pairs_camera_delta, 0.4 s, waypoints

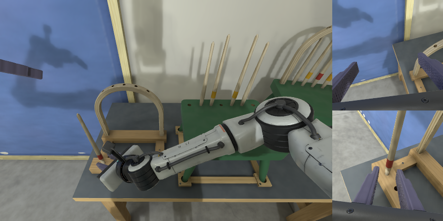R -215 180 547, -64 15 75, 58 -55 60, 36. L -413 -104 415, 10 -2 99, 99 9 -10, 128. Base. Head 0 42. Camera 602, 0 -74 -67

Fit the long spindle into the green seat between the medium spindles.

R: position x=-48 y=-3 z=+47 rotation rx=-0.1 ry=-0.3 rz=-0.3 | L: position x=+0 y=+0 z=+0 | base forward=+0 left=+0 turn_left=+0.0 | head pan=-0.1 tilt=-0.1
